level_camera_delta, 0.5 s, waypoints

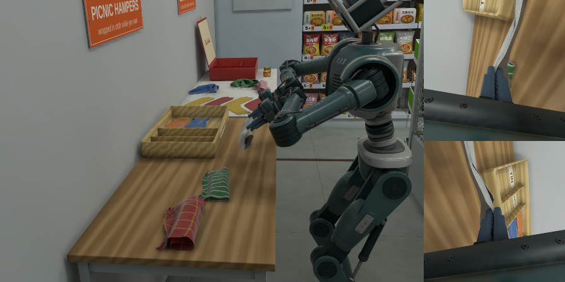R 143 537 1787, -81 58 10, -58 -81 8, 2. L 125 536 1633, -81 58 12, 57 82 -7, 2. Base. Camera 706, -1 34 94, 100 4 0

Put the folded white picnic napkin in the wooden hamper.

R500500500500500500498 L500500500500500500498 B522426502
